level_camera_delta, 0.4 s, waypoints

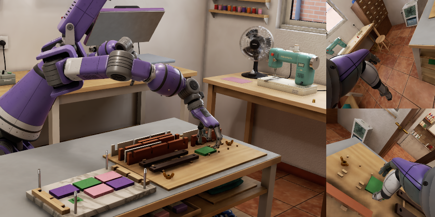R 201 607 1707, 0 100 0, 73 0 -69, 63, tips 15 8 124, 24 86 126, 7 86 125, -10 40 66. L -79 533 2353, 0 100 0, -99 0 -10, 96, tips 15 12 123, 21 -106 124, 4 -106 125, -13 -107 122. Base. Camera 654, 1 27 96, 100 -4 0

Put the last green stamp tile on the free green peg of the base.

R500524500500500500501t500500500i499500499m500500500r500500500 L500500500 B500500500
